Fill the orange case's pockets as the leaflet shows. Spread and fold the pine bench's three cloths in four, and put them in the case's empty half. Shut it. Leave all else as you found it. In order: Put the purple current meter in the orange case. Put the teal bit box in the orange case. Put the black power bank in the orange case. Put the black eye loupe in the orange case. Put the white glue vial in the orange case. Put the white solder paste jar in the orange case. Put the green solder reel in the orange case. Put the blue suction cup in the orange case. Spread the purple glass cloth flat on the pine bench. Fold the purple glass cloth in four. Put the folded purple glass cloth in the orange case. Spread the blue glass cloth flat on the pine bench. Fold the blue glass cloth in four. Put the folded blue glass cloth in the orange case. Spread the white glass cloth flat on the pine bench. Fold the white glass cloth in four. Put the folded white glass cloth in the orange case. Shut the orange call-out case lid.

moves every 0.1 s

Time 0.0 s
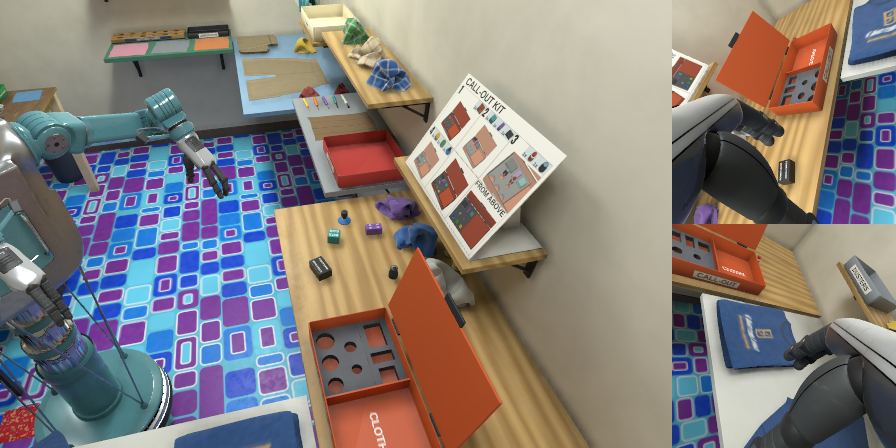C542 R360661379500600500584500446096t515488623i521606624m504606625e302606329 L413665478500600500416500554096t515512623i521394624m504394625e358654542

hold
B502501503
B508503509
B516506519
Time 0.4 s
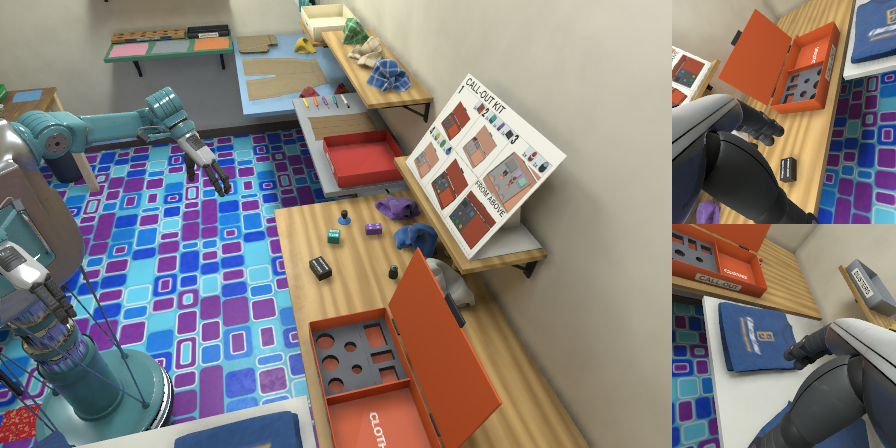C542 R363660380500600500585500447096t515488623i521606624m504606625e305606329 L414664480500600500415500553096t515512623i521394624m504394625e359654543

B525510529
B533513538
B539516546
B545519554
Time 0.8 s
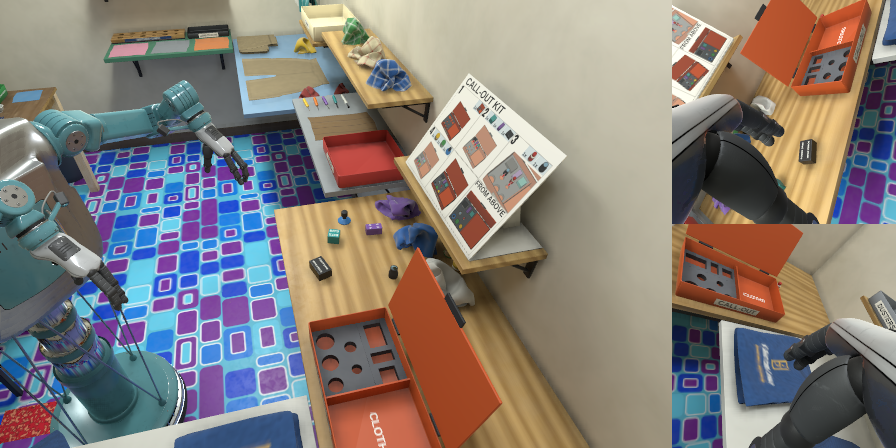C542 R385661388500600500591500458096t515488623i521606624m504606625e331606330 L424664494500600500409500542096t515512623i521394624m504394625e361655549

B550521560
B555523566
B559526570
B561527574
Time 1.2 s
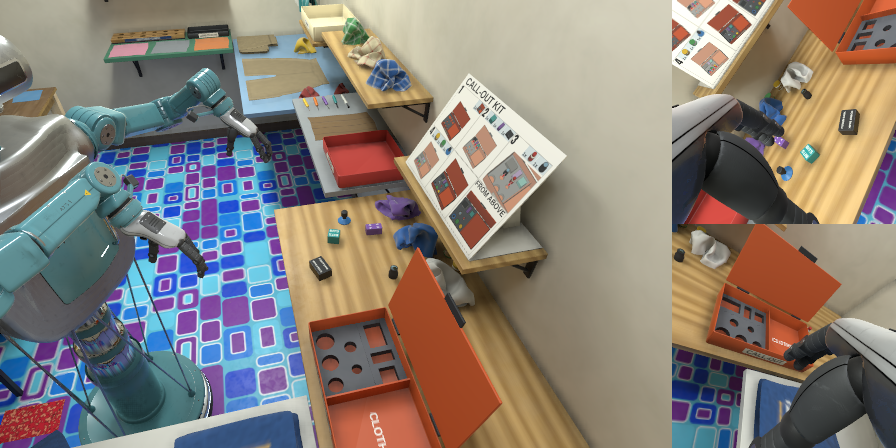C542 R420661408500600500597500477096t515488623i521606624m504606625e376606339 L436664519500600500403500523096t515512623i521394624m504394625e363655560

B563528576
B563529577
B563529576
B562527574
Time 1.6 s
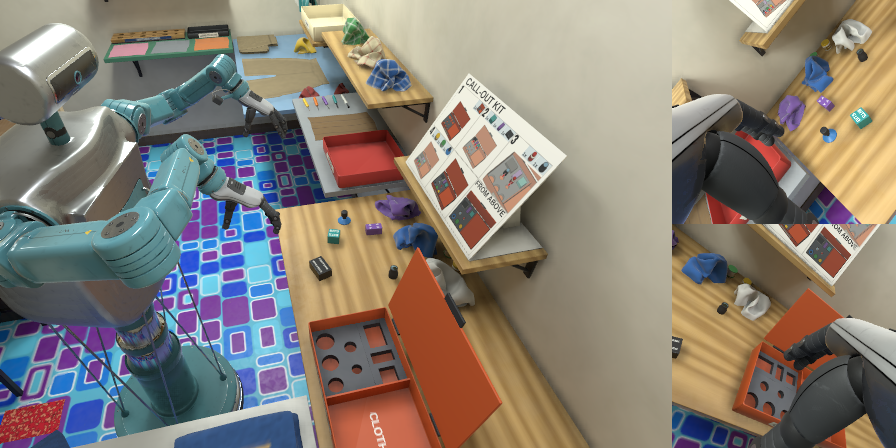C542 R454661439500600500600500500096t515488623i521606624m504606625e427606362 L444665551500600500400500500096t515512623i521394624m504394625e363655573

B560526572
B557525568
B552523563
B547520557
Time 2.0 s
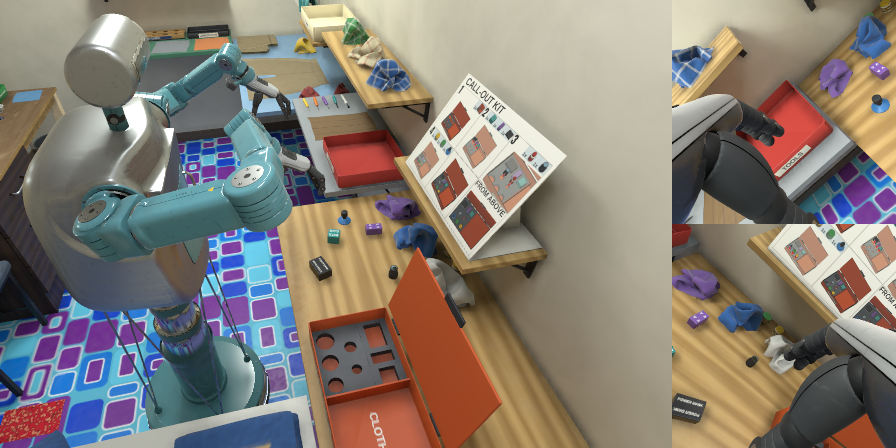C542 R476661471500600500598500521096t515488623i521606624m504606625e466606391 L444665579500600500402500479096t515512623i521394624m504394625e360655585

B541517550
B535514542
B528511533
B521508524
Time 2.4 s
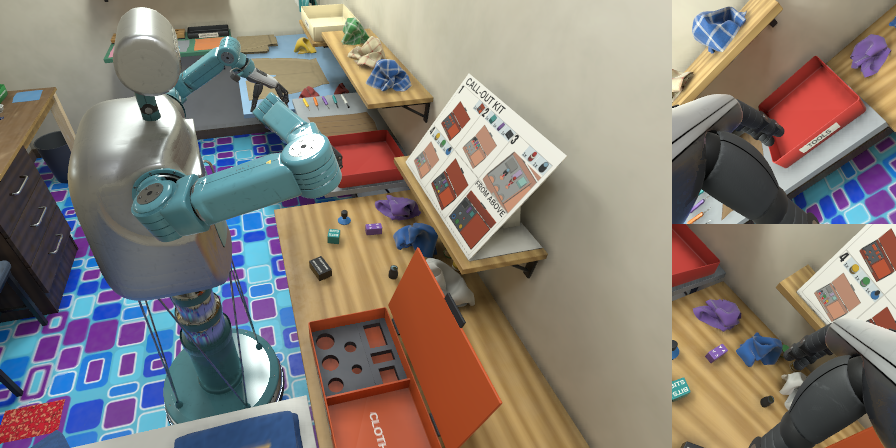C542 R486661492500600500595500532096t515488623i521606624m504606625e488606414 L441665595500600500405500468096t515512623i521394624m504394625e357655592

B512505515
hold
hold
hold
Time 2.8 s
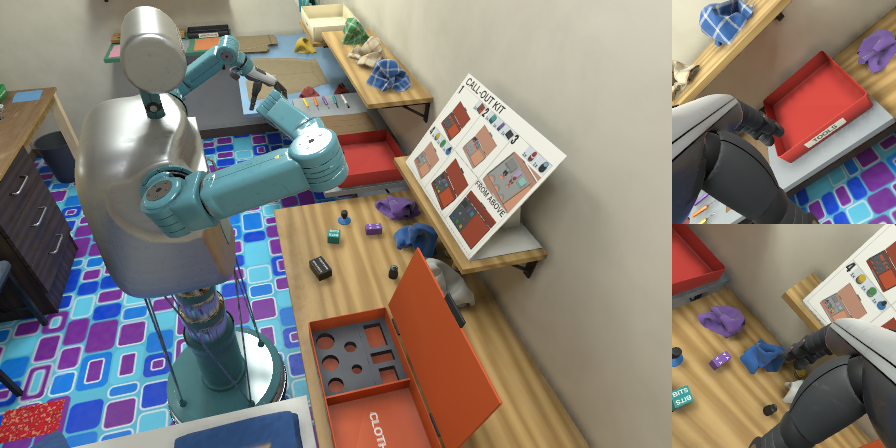C542 R487661495500600500594500534096t515488623i521606624m504606625e492606419 L440664597500600500406500466096t515512623i521394624m504394625e356654593

hold
hold
hold
hold
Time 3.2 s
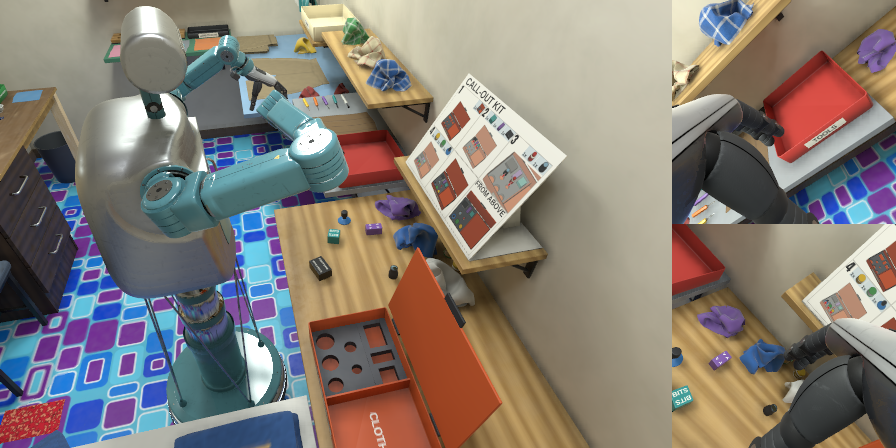C542 R487661495500600500594500534096t515488623i521606624m504606625e492606419 L440665597500600500406500466096t515512623i521394624m504394625e356654593

hold
R500504500e503510501 L500504500e502506500
R500510500e506523502 L501510500e504514499
R501516500e508532503 L501516500e505521499
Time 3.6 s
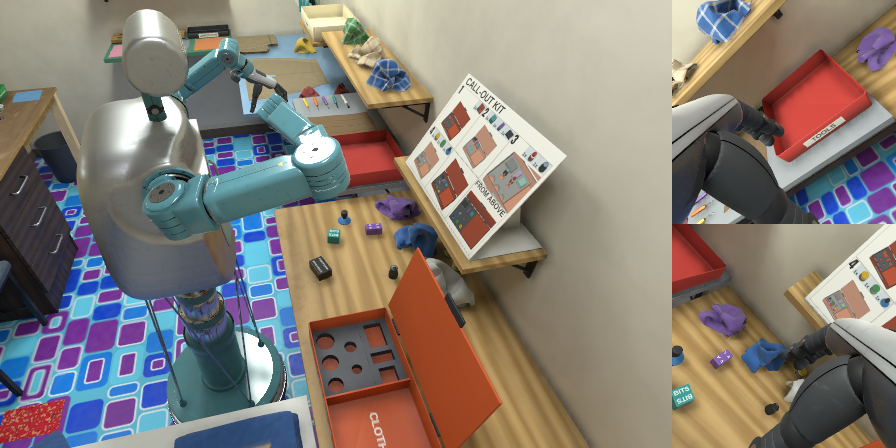C542 R487663495500600500594500534096t515488623i521606624m504606625e493611419 L440667597500600500406500466096t515512623i521394624m504394625e357657593

R501520501e508536503 L501520500e505526499
R501526500e508540504 L500525500e505531498
R500527501e508539504 L500526501e505531498
R500525500e507537505 L500526501e505530499
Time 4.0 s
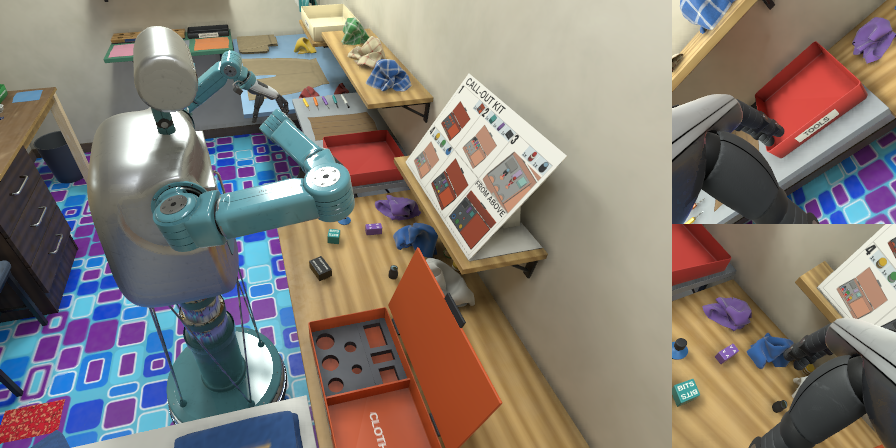C542 R487674495500600500594500534096t515488623i521606624m504606625e496626420 L441678597500600500406500466096t515512623i521394624m504394625e358669592

R500524500e507536505 L500525500500500501500e505529499
R500524500500500501500e507533504 L500523500e505527499
R500522500e506530504 L500521500e504525500
R501521500e506530505 L500521500e504526500
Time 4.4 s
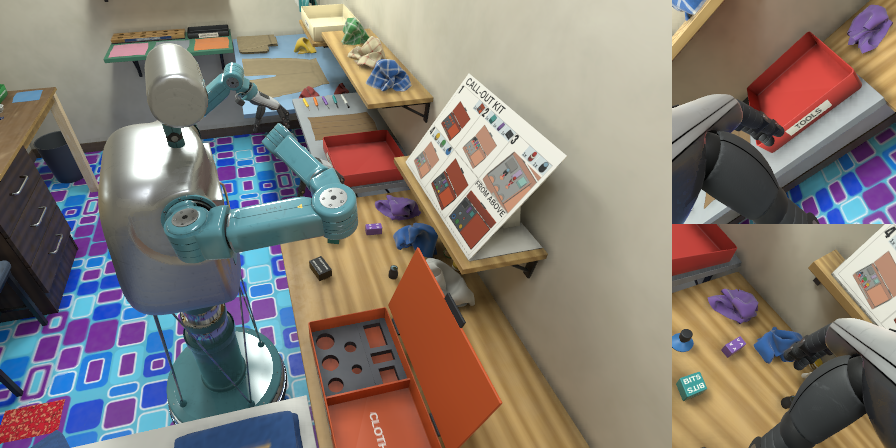C542 R487684495499600500594501534096t515488623i521606624m504606625e499640422 L441687597499600500406499466096t515512623i521394624m504394625e360681591

R500522500e506531506 L500522500e505527499
R500521500e506529506 L501521500e504526499
R500521500e506529506 L500521500e504525499
R500521500e506529507 L500521500e504525499
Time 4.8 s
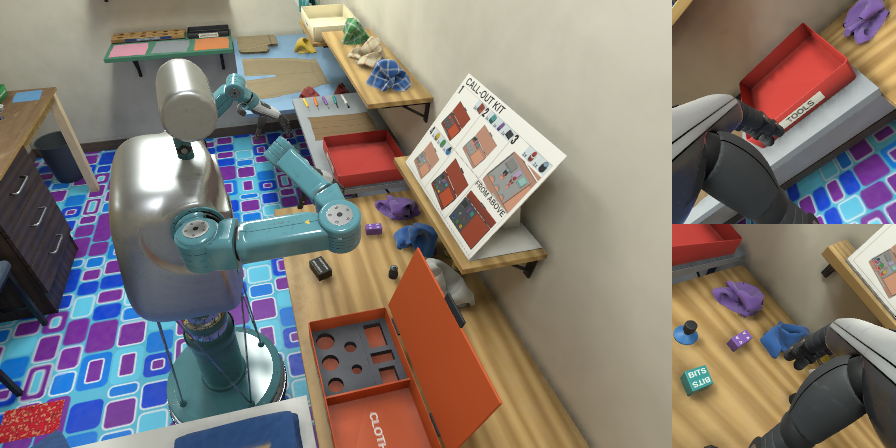C542 R487693495499600500594501534096t515488623i521606624m504606625e502653424 L441696597499600500406499466096t515512623i521394624m504394625e362692591

R500521500e506530507 L500521500e504525499
R500520500e506529507 L500520500e504524500
R500521500e506531508 L500521500e505526499
R500520500e506529508 L500520500e505526499
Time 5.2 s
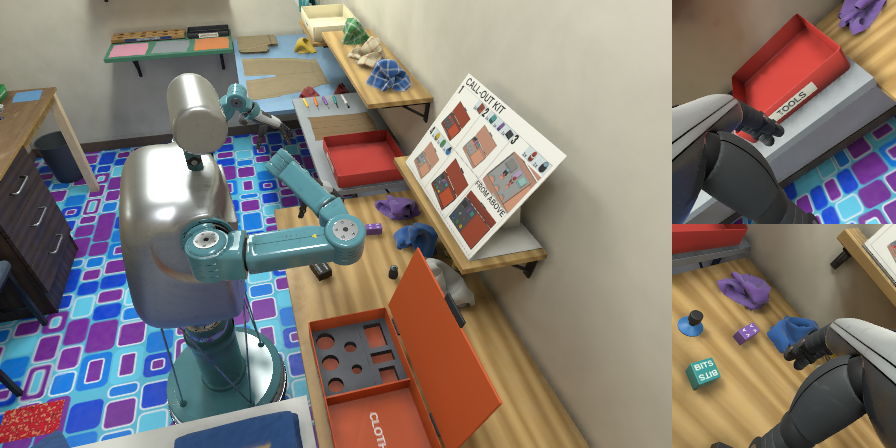C542 R487701495499600500594501534096t515488623i521606624m504606625e504665427 L441705597499600500406499466096t515512623i521394624m504394625e364703591

R500519500e506526508 L500520500e505525499
R499518500e506520507 L499518499e505524500
R499515500500500499500e506515507 L499514499e506522502
R499509500e505509506 L499509500500500499500e505516502
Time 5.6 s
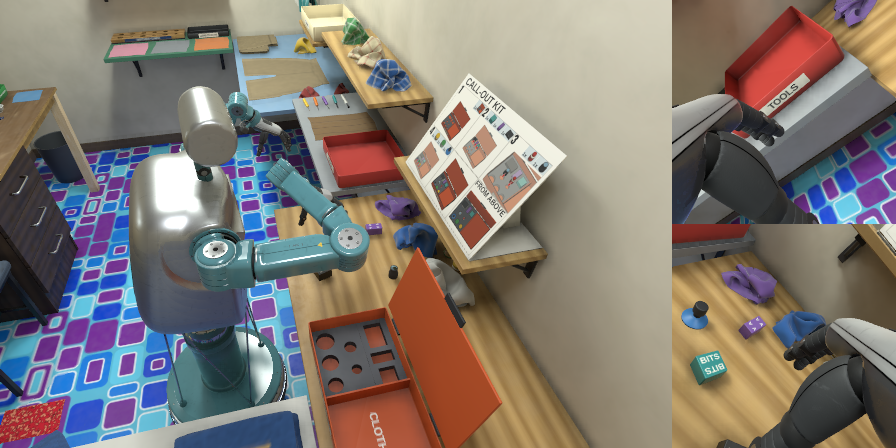C542 R487708495500600500594500534096t515488623i521606624m504606625e507674430 L440712597500600500406500466096t515512623i521394624m504394625e366713591

Re502503503 Le502508501
hold
hold
L500501500
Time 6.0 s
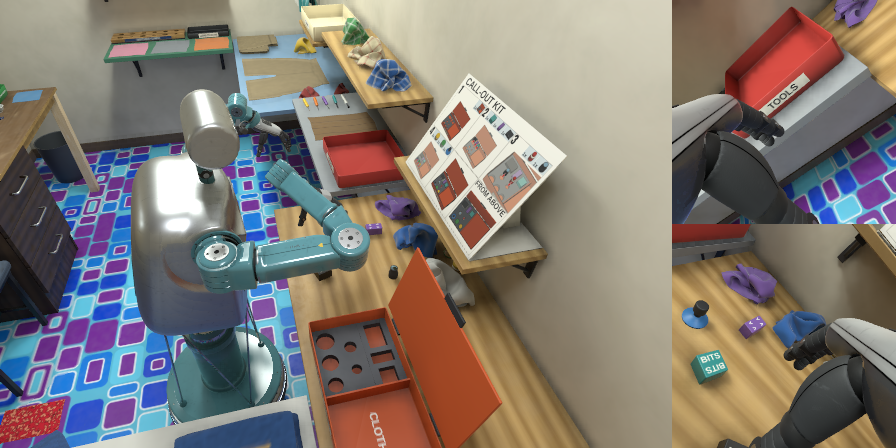C542 R487708495500600500594500534096t515488623i521606624m504606625e508675430 L440712597500600500406500466096t515512623i521394624m504394625e367715591

R501501500
hold
R501501501500498500500t500506501i500494501m500494500
R503503503500496500500t500511501i500489501m500488500e501496495
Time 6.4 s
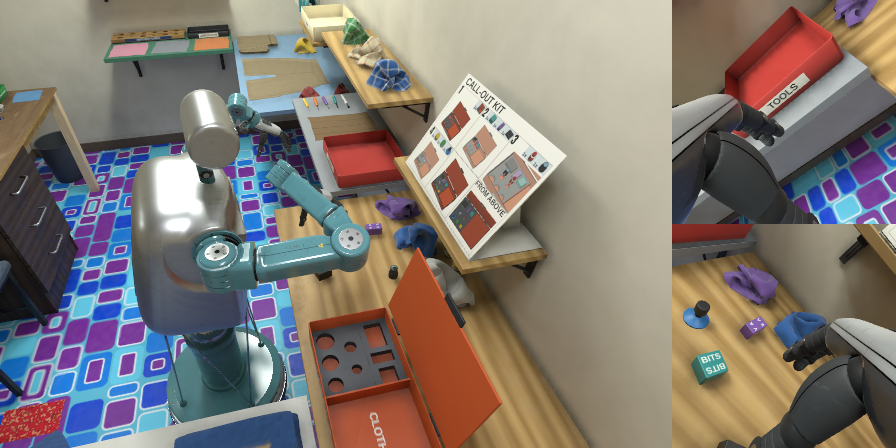C542 R487708495500600500594500535096t515491624i521601625m504603625e508675430 L440712597500600500406500466096t515512623i521394624m504394625e367715591

R507506506500493500500t500511501i500488501m500488500e502493489
R511508509500488500500t500512500i500488500m500488500e502491484
R513510511500485500500t500503500i500499500m500499500e502496483
R515511512500484500500t500513500i500493500m500496500e502504484
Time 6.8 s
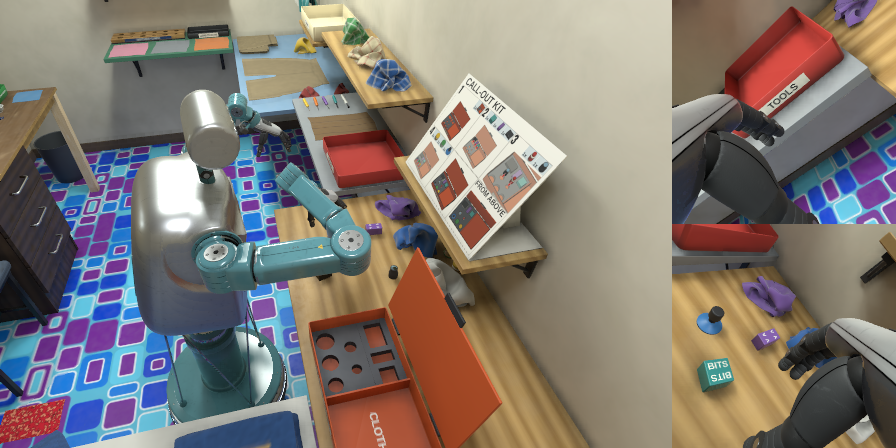C542 R492712499500600500586500551074t515503624i521591626m504592625e508672425 L440712597500600500406500466096t515512623i521394624m504394625e367715591

R515511512500483500500t500504500i500497500m500496500e502509485
R515511512501483500500t500504500
R515512513501483500500t500501500i500497500m500495500
R514512513500483500500i500499500m500499500
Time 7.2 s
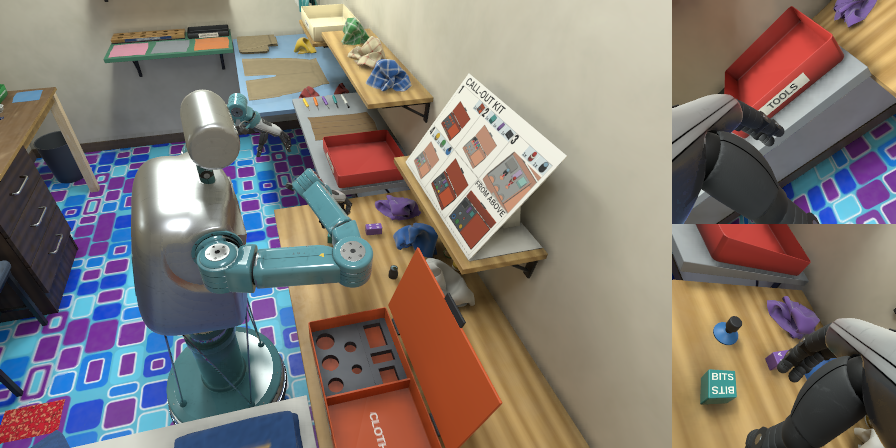C542 R498717504500600500571500571062t515509625i521586626m504586625e509676420 L440712597500600500406500466096t515512623i521394624m504394625e367715591

R514511513500483500500t500510500i500494500m500497500
R514511512501483500500t500501500i500499500m500497500
R515512512501483500500t500501500i500499500m500498500
R515512512500484500500t500506499i500495499m500496499
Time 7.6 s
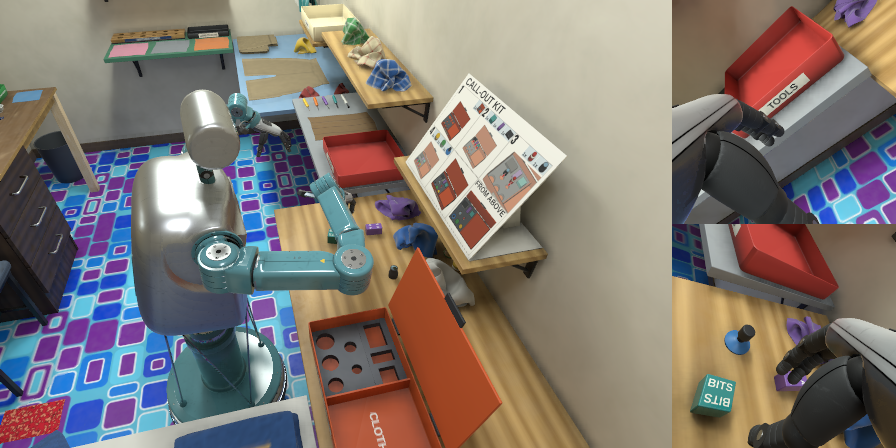C542 R504721509500600500551500586056t515512625i521583626m504584625e509681418 L440712597500600500406500466096t515512623i521394624m504394625e367715591

R515511513500484500500t500502500i500497500m500497500
R514511513500483500500t500503500i500498500m500498500
R514511512501483500500t500507499i500495500m500496500
R514511511501483500500t500499500i500499500m500499500
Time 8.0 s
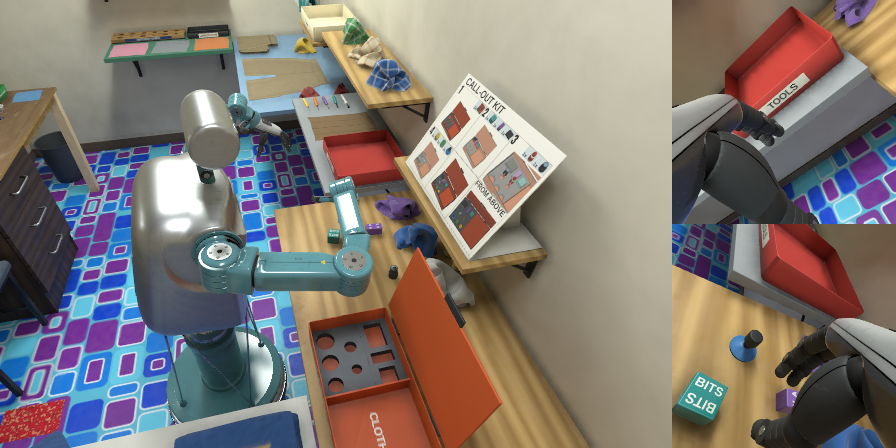C542 R510726515500600500530500596045t515519624i521578625m504580625e509684419 L440712597500600500406500466096t515512623i521394624m504394625e367715591

R515511511500483500500t500504500i500496500m500498500
R516511511500484500500t500497500i501500500m500498500e499503511
R519512512500486500500i500499500
R522514514500487500500i500501500
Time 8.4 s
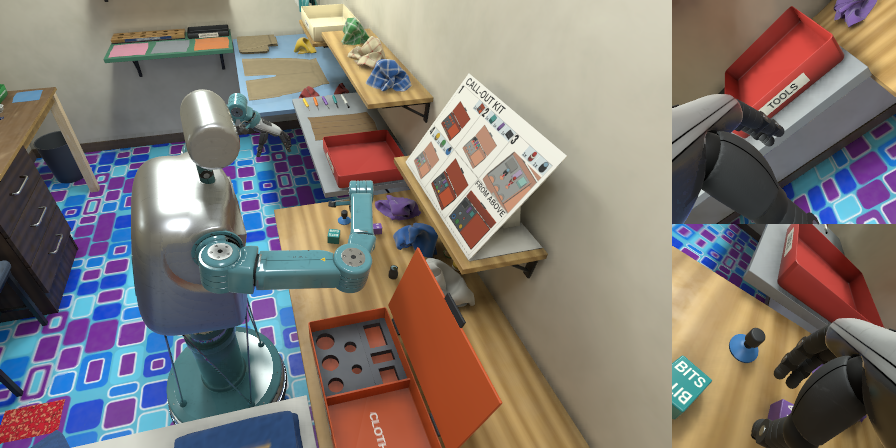C542 R517731519500600499508501600045t515517624i521577625m504578625e508686424 L440712597500600500406500466096t515512623i521394624m504394625e367715591

R525516514500488500500
R526516513501488499500
R524516511501490499500
R521516509500492499500
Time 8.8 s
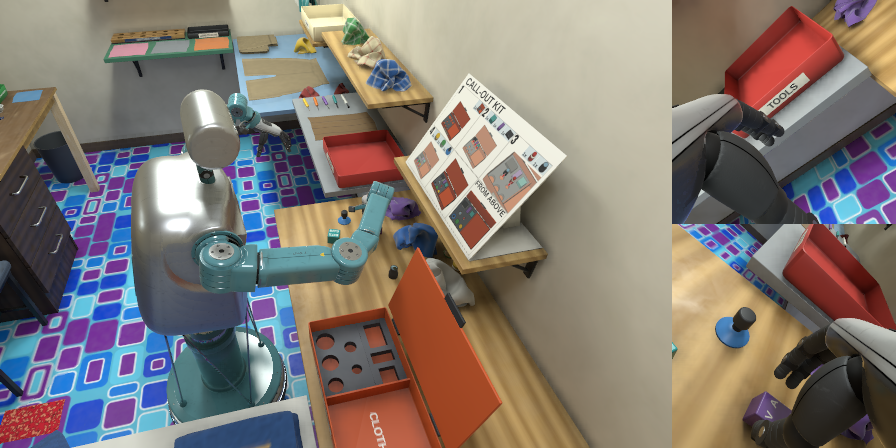C542 R528737525499600500492500600046t515516624i521577625m504578625e506690434 L440712597500600500406500466096t515512623i521394624m504394625e367715591

R516514506500494499500
R510512503
R506509500
R504507500
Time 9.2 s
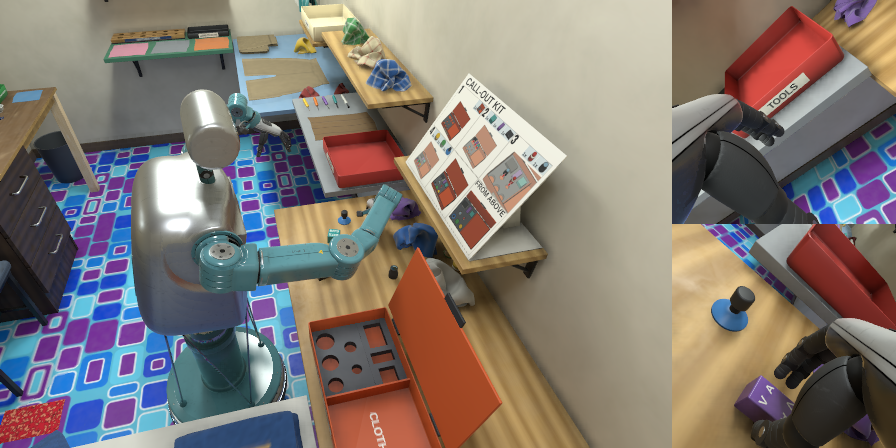C542 R532742526500600500488500599046t515516624i521577625m504578625e504693439 L440712597500600500406500466096t515512623i521394624m504394625e367715591

hold
hold
hold
hold
R500501500i500499500
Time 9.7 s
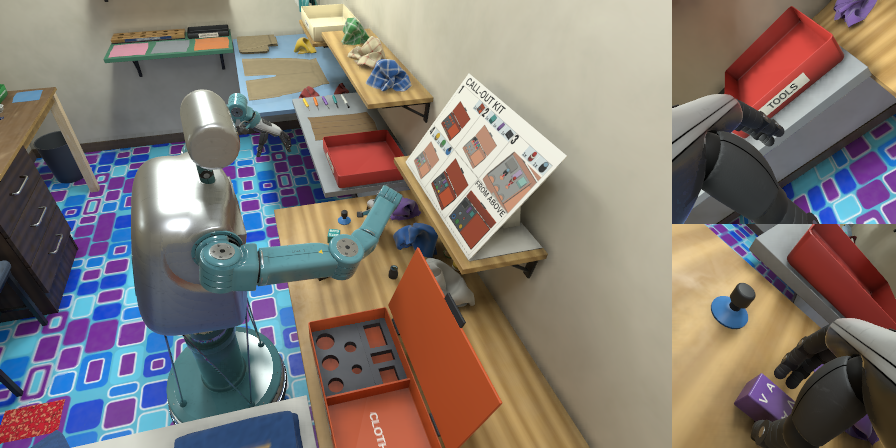C542 R532743526500600500488500599046t515516624i521577625m504578625e504693440 L440712597500600500406500466096t515512623i521394624m504394625e367715591

R500502500t500504500i500497500m500499500
R501504499t500502500i500498500m500498500
R501505500t500503500i500498500m500499500
R500504500500501501500t500507499i500495499m500497499
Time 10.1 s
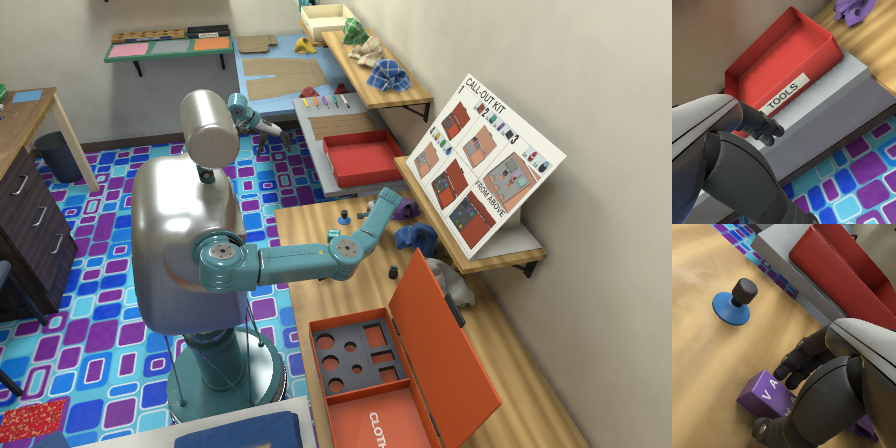C542 R532744526500600500489500599041t515519624i521575625m504576625e503694440 L440712597500600500406500466096t515512623i521394624m504394625e367715591

R500502500t500500501i500499500m500500501
R500501500500500500500t500503500i500497500m500498500
R500500500t500500501
R500500500t500504500i500496500m500495500
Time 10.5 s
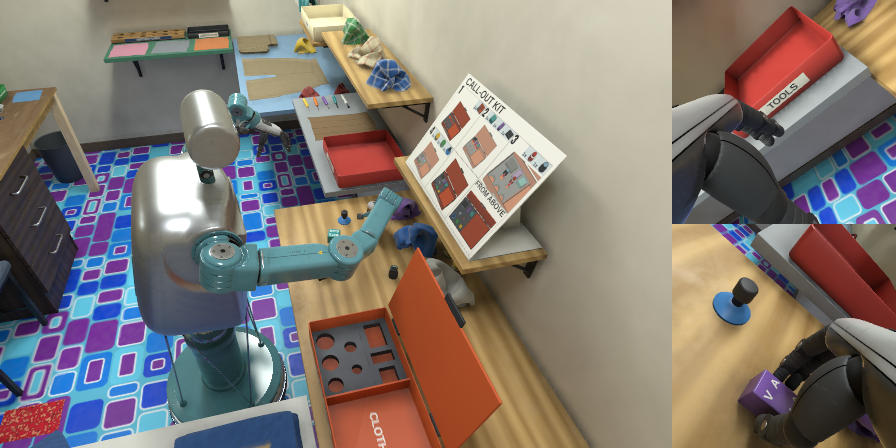C542 R532745526500600500489500599035t515522624i521571625m504574625e503694440 L440712597500600500406500466096t515512623i521394624m504394625e367715591

Rt500504500i500496500
Rt500505500i500496500m500495500
Rt500504500i500496500m500495500
Rt500504500i500495500m500495500
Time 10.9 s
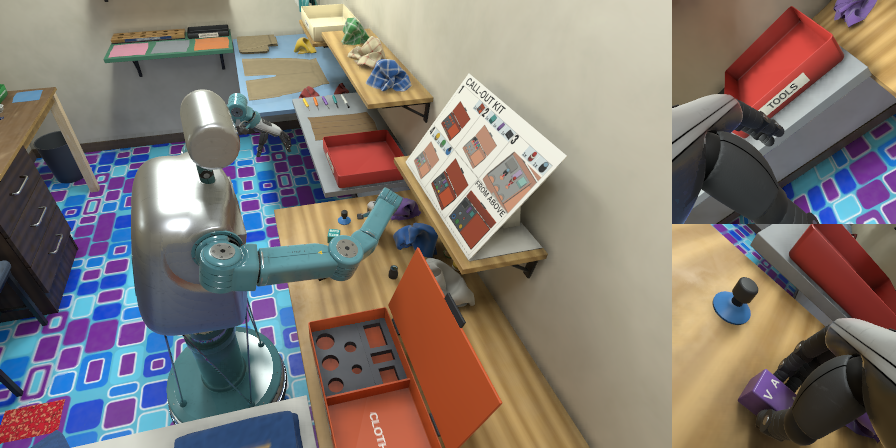C542 R532745526500600500489500599026t515526625i521567625m504568625e503694440 L440712597500600500406500466096t515512623i521394624m504394625e367715591

Rt500499500i500501500m500495500
Rt500502500i500499500m500499500
Rt500507498i500496499m500499499
Rt501513497i500492498m500498499
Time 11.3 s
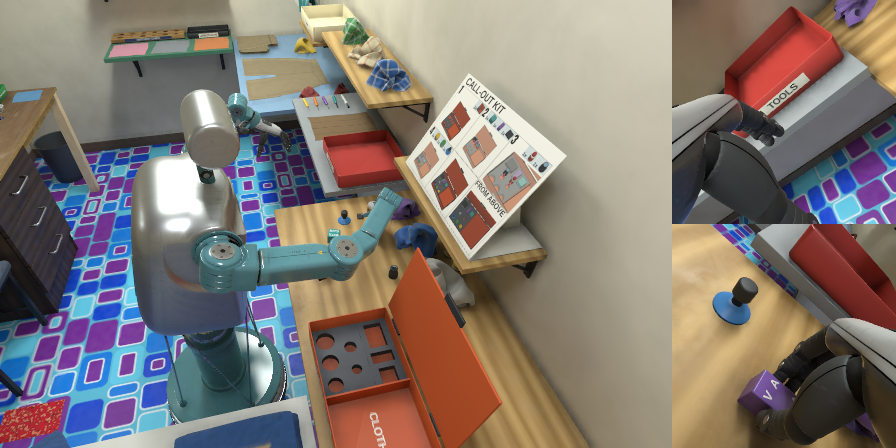C542 R532745526500600500489500599025t515527624i521566625m504567625e503694440 L440712597500600500406500466096t515512623i521394624m504394625e367715591

Rt501515496i499491497m500496498
Rt501513497
hold
Rt501513497
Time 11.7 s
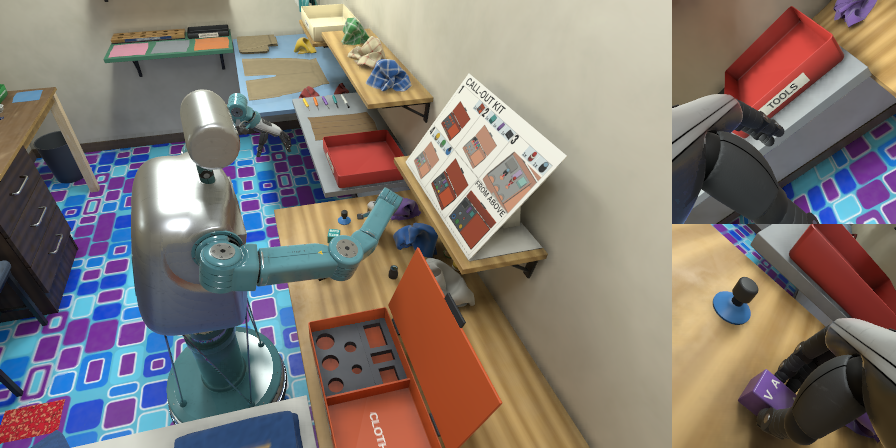C542 R532745526500600500489500599023t515528624i521566625m504566625e503694440 L440712597500600500406500466096t515512623i521394624m504394625e367715591

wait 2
R500496500
R499491500
R498483498
R495478494
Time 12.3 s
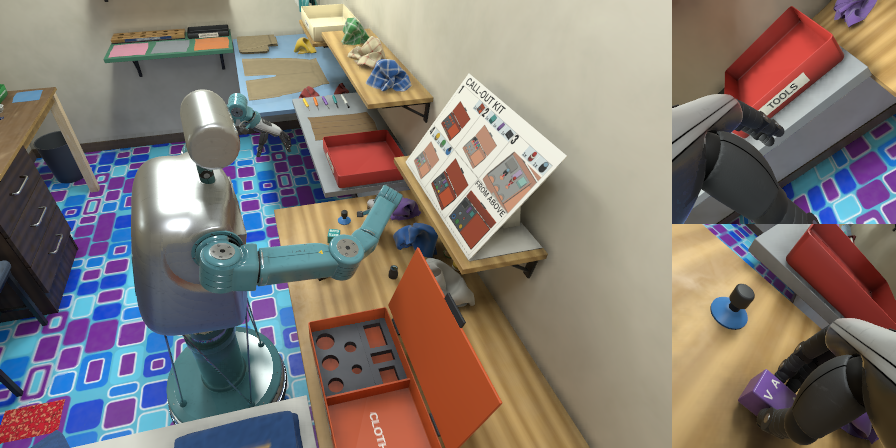C542 R532741525500600500489500599023t515528624i521566625m504566625e504693439 L440712597500600500406500466096t515512623i521394624m504394625e367715591

R489476482e510488473
R483476470500499500500
R480477463
R480478461
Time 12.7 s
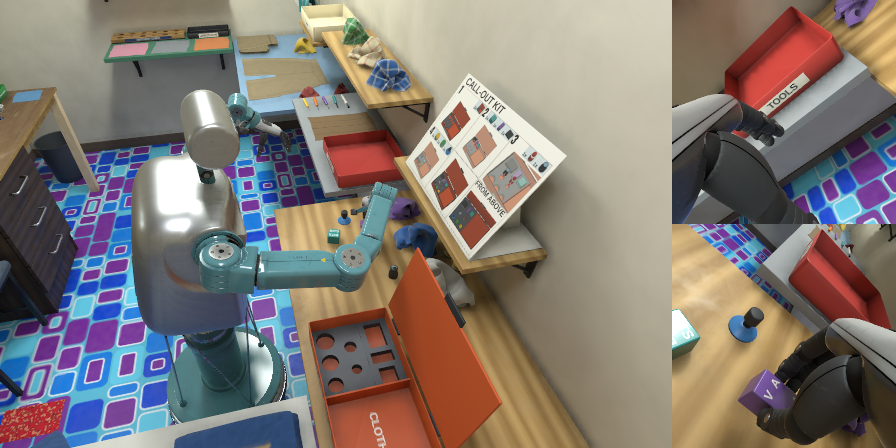C542 R526731515501600500488500599023t515528624i521566625m504566625e508688424 L440712597500600500406500466096t515512623i521394624m504394625e367715591

R481480460500499501500
R483483458499498501500
R487485456
R491488455500498501500e494493457
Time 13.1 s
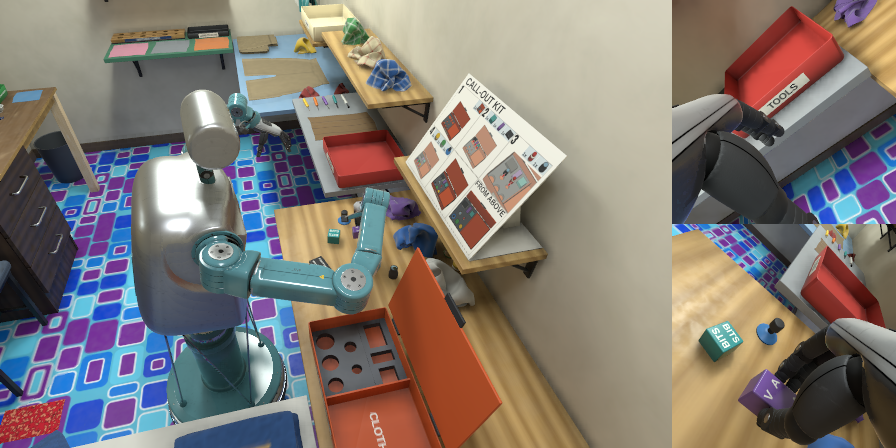C542 R519724498501600500487500599023t515528624i521566625m504566625e508686406 L440712597500600500406500466096t515512623i521394624m504394625e367715591

R496492453500498501500
R500495452
R503498451499498501500
R504499451
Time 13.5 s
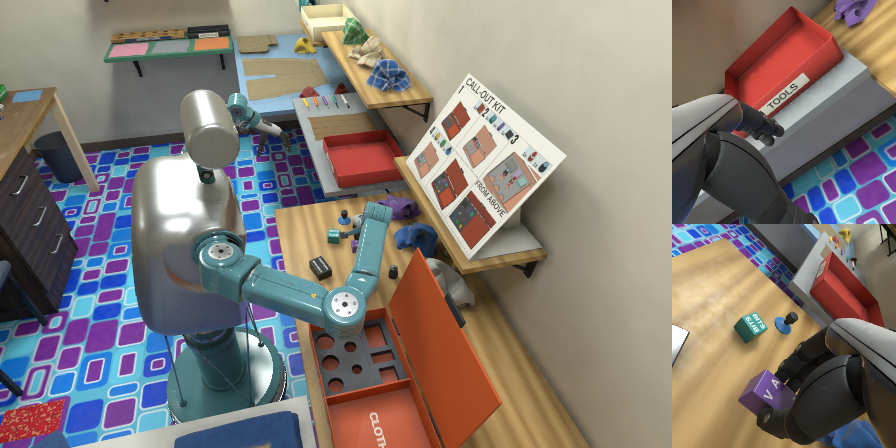C542 R518721478500600500484500599023t515528624i521566625m504566625e503685388 L440712597500600500406500466096t515512623i521394624m504394625e367715591

R505499452499498500500
R505499452500498500500
R505500452500498501500e479495467
R504500452499498501500
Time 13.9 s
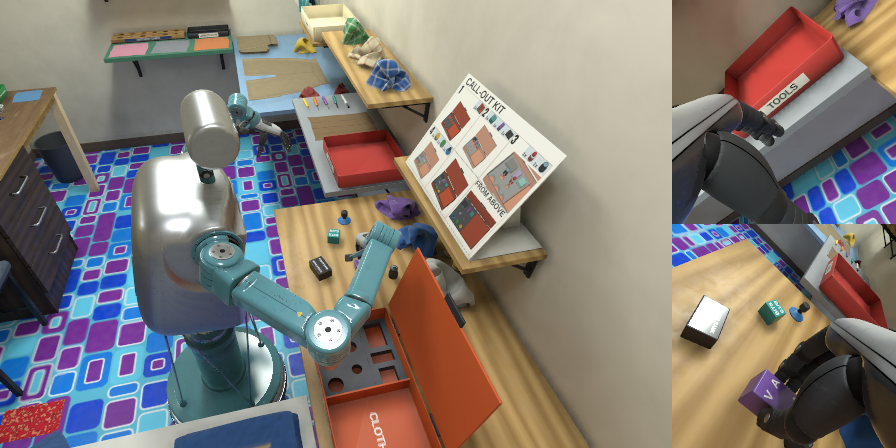C542 R520721458500600500482500598023t515528624i521566625m504566625e494685373 L440712597500600500406500466096t515512623i521394624m504394625e367715591

R504499452499498500500
R504499452500498500500
R505499452500498500500
R506500453
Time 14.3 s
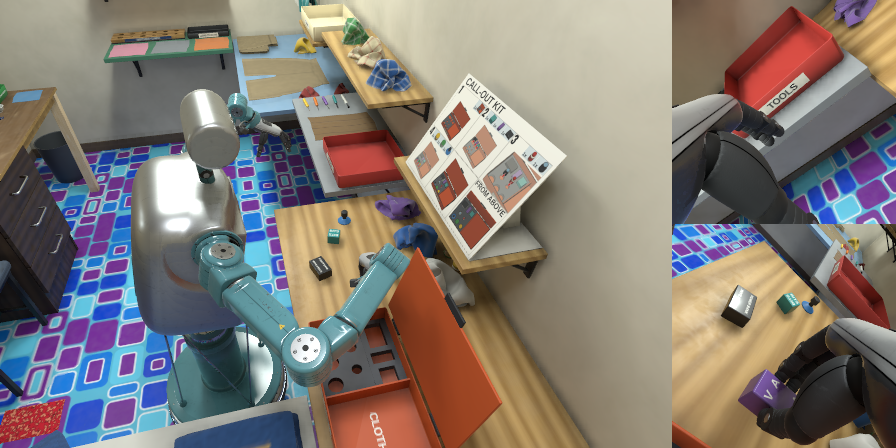C542 R521720438500600501479500598023t515528624i521566625m504566625e484683361 L440712597500600500406500466096t515512623i521394624m504394625e367715591

R507501454499499501500
R508502456499499501500
R509503458
R510504460
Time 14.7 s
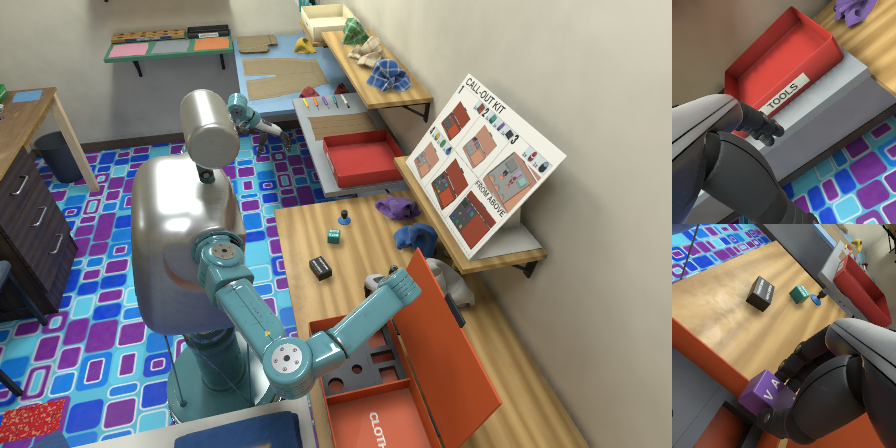C542 R524721419500600500478500597023t515528624i521566625m504566625e477681355 L440712597500600500406500466096t515512623i521394624m504394625e367715591

R511505462
R512506463
R510511468t500514496i500492498
R508517474
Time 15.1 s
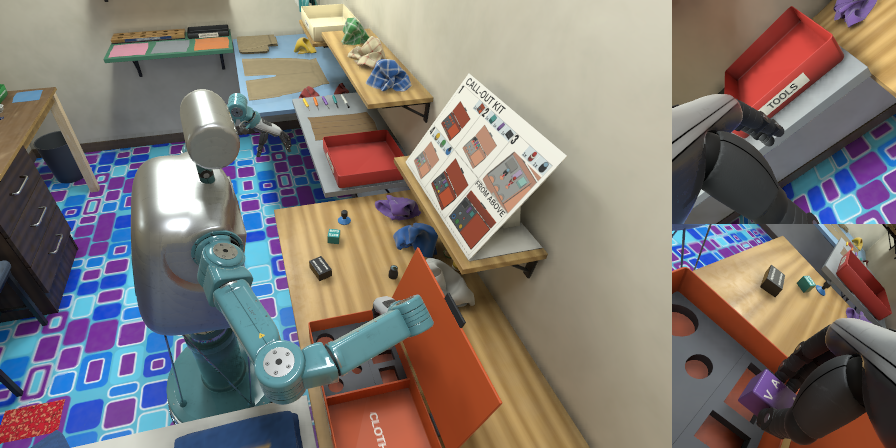C542 R529724404499600500478500597023t515528624i521566625m504566625e474681353 L440712597500600500406500466096t515512623i521394624m504394625e367715591

R505521485
R502523493
R500522499
R500520500
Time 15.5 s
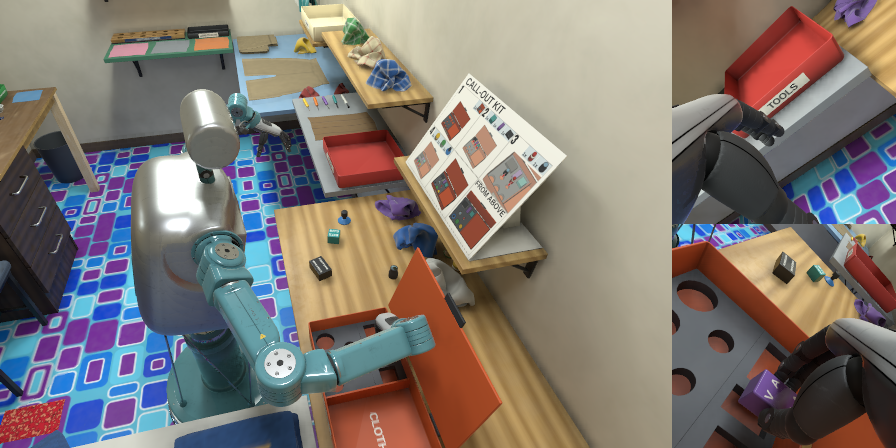C542 R530733400499600500478500597023t514528624i521566625m504567625e473682353 L440712597500600500406500466096t515512623i521394624m504394625e367715591

R500514500
R500508500
R500504500
hold
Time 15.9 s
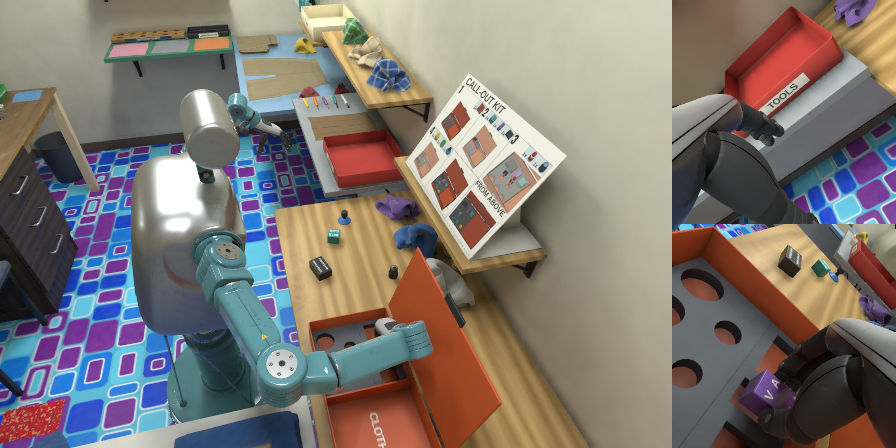C542 R530738400500600500478500597023t514528624i521566625m504567625e474683353 L440712597500600500406500466096t515512623i521394624m504394625e367715591

hold
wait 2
R499501500500501500500
R498502500500502500500
R498502499501503500500
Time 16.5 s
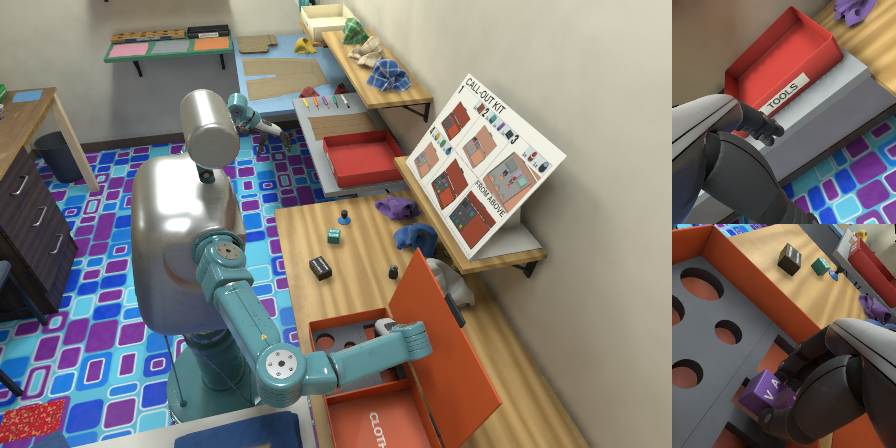C542 R530738400500600500479500598023t514528624i521566625m504567625e473683353 L440712597500600500406500466096t515512623i521394624m504394625e367715591

R498503499
R499504500
R500505501t502513497
R500505501
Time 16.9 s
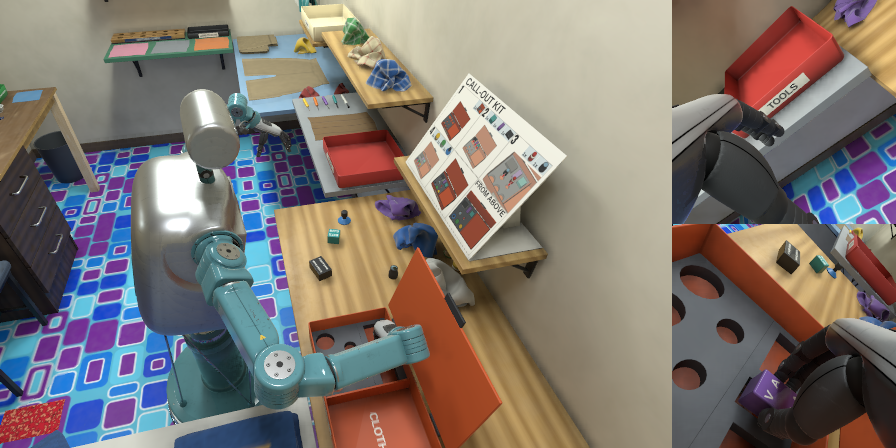C542 R529740400500600501481499598023t515528624i521566625m504567625e472683352 L440712597500600500406500466096t515512623i521394624m504394625e367715591

R500505500
R500505500
R500504500500501500500
R500503500
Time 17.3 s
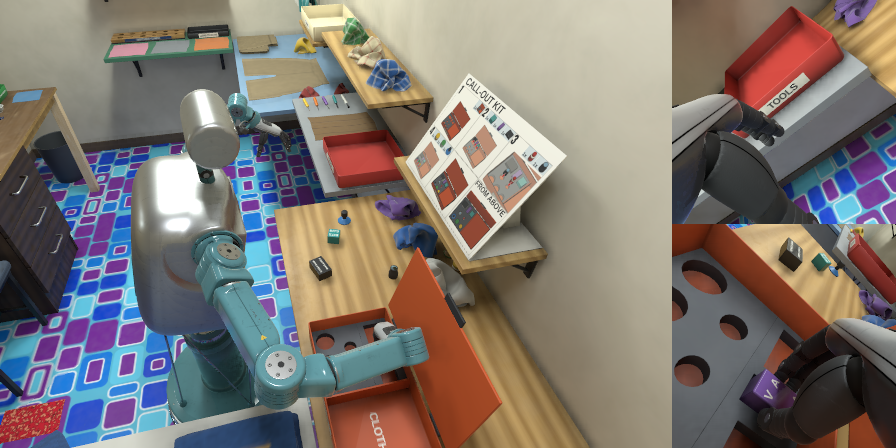C542 R529742400499600501481499598023t515528624i521566625m504567625e472683353 L440712597500600500406500466096t515512623i521394624m504394625e367715591

R500502500
hold
hold
Rt501507498i500496499m500498499
Rt499500500i500499500m500499500
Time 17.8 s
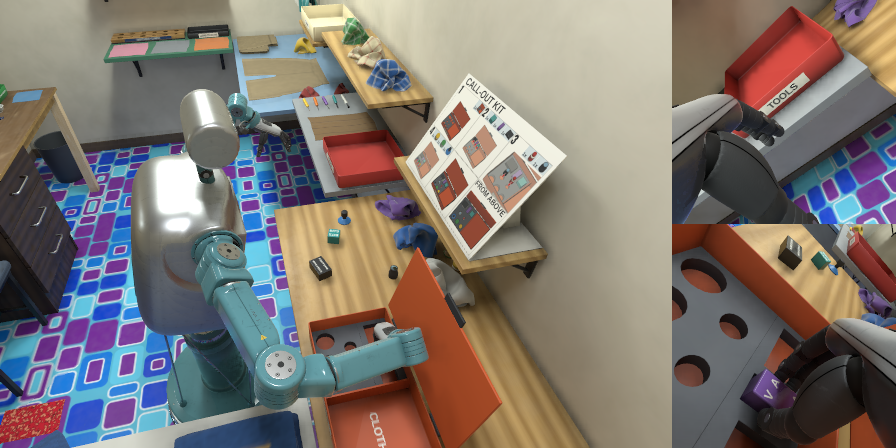C542 R529742400500600500482500598024t515528624i521566625m504567625e472683353 L440712597500600500406500466096t515512623i521394624m504394625e367715591

Rt500499500i500501500m500501500
Rt500498500i500501500m500502500
Rt500498500i500502500m500502500
Rt500496500i500503500m500503500
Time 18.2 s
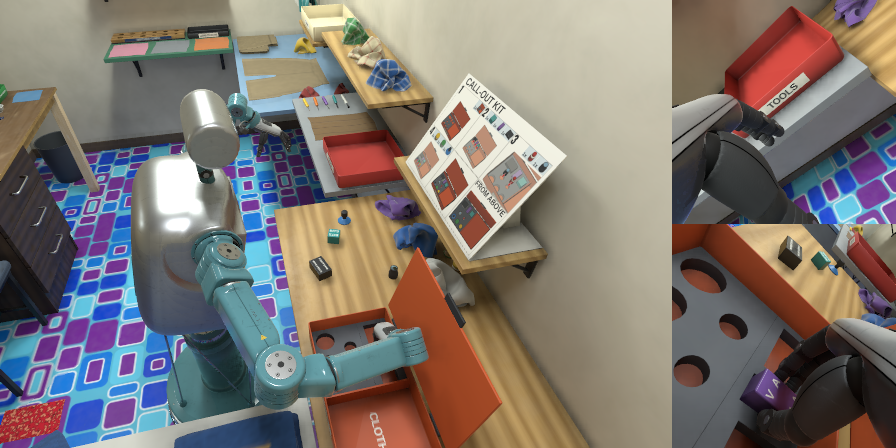C542 R529742400500600500482500598027t515526624i521568625m504569625e472683353 L440712597500600500406500466096t515512623i521394624m504394625e367715591

Rt500493500i500505500m500504500
Rt500493500i500505500m500503500
Rt500494500i500505500m500501500
Rt500496500
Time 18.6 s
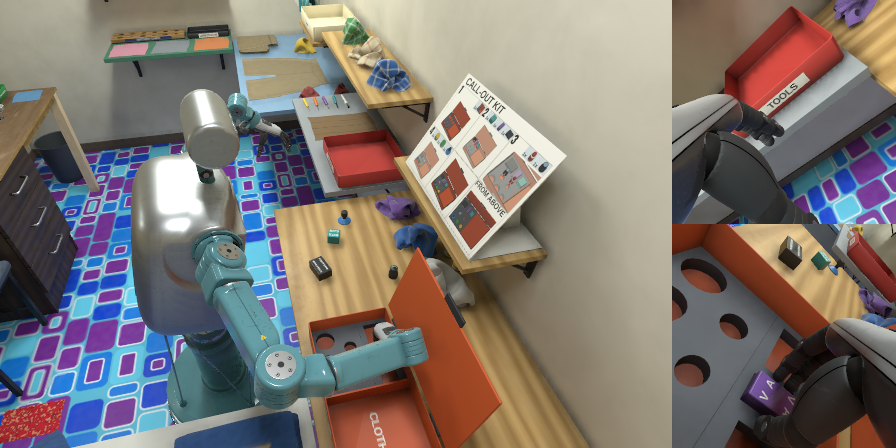C542 R529742400500600500481499598038t515520624i521574625m504572625e472683353 L440712597500600500406500466096t515512623i521394624m504394625e367715591

hold
Rt500500501i500499500
Rt501504500i500498500m500499500
Rt501509499i500496499m500498499
Ri500495499
